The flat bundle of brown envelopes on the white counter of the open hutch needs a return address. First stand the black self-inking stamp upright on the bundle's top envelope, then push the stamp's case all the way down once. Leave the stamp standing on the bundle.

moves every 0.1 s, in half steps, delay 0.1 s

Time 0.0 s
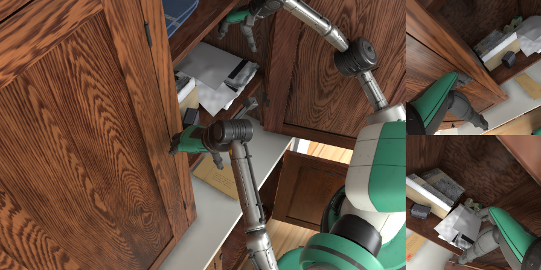C554 R515703481500600501418500557096t515488623i521606624m504606625r487607622l472604602e600709465 L487708383500600500583500444096t515512623i521394624m504394625r487393622l472396602e524691291

hold
R494504487504500497500t500506501i500494501m500494500r500494500l500496502
R482510467511500493500t500511501i500489501m500488500r500488500l500491504
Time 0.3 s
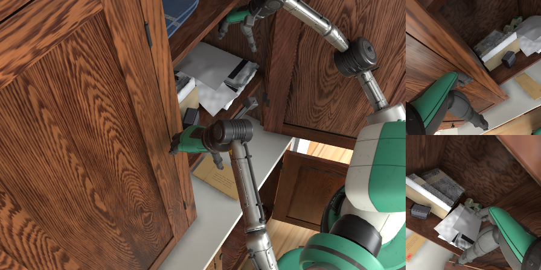C554 R515703481501600501418500557096t515488623i521605624m504606625r487606622l472604602e600709465 L487708383500600500583500444096t515512623i521394624m504394625r487393622l472396602e524691291

R469520444517498490500t500511501i500488501m500488500r500488500
R455532426526498489500t500512500i500488500m500488500r500488500l500496502
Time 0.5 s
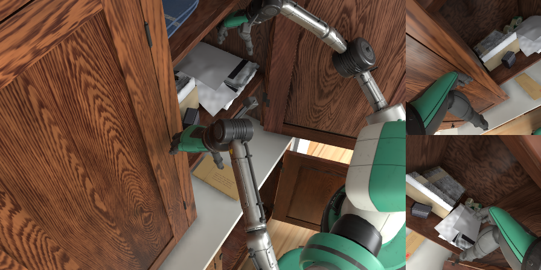C554 R513705477504600506418500557085t515497624i521596626m504597625r487597622l472598605e599708464 L487708383500600500583500444096t515512623i521394624m504394625r487393622l472396602e524691292

R444544422533500494500t500512500i500489500m500488500r500488500l501494503
R439552425534502504500t500502500i500501500m500499500r500495500l501493503e472504484
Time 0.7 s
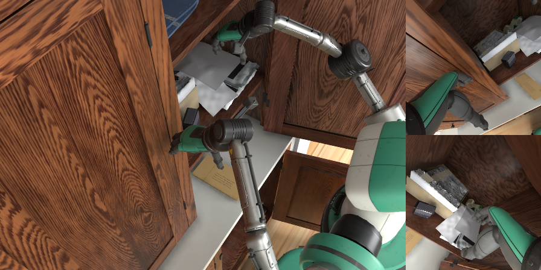C554 R508709469507598517417497556071t515504624i521589626m504590625r488590622l472596606e595708461 L487708383500600500583500444096t515512623i521394624m504394625r487393622l472396602e524691292

R440560436528500516500t500507500i500498500m500498500r500495500l500490502e480512495
R441564444521494525500t500502500i500497500m500497500l500496501e485524506
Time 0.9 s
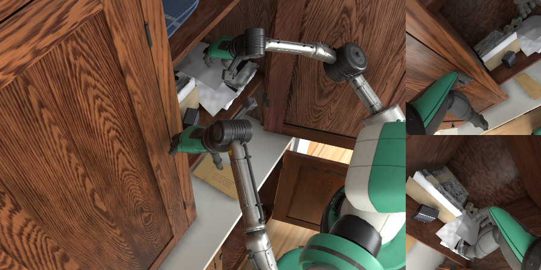C554 R501715462504596529418487556067t515506625i521588626m504588625r488586622l473590609e592709459 L486708382500600500583500444096t515512623i521394624m504394625r487393622l472396602e524691292

R442568450512488528500t500504500i500497500m500495500l500497500e488534513
R446570451507482525500t500499500i500501500m500499500e490538515
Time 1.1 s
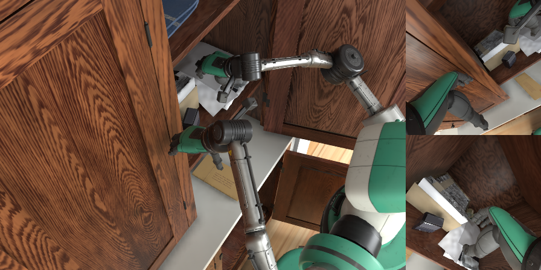C554 R494722456494593536418475552061t515510624i521585626m504585625r488583622l472587609e590711460 L486708382500600500583500444096t515512623i521394624m504394625r487393622l472396602e524691291

R450572453505480523500t500507500i500497500m500499500e492538515
R455574458508478519500t500501500i500498500m500498500
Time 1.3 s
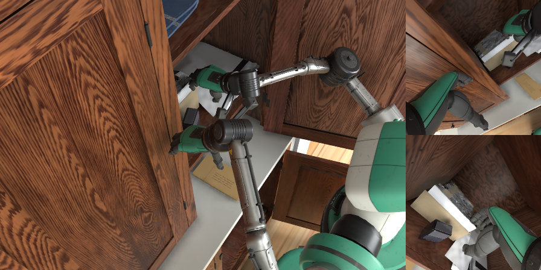C554 R488730451483591537417467545060t515510625i521586626m504584625r488583622l473585609e589715461 L487708383500600500583500444096t515512623i521394624m504394625r487393622l472396602e524691292

R464564467508480513500t500503500i500499500
R475548479507486509500t500498500i500499500
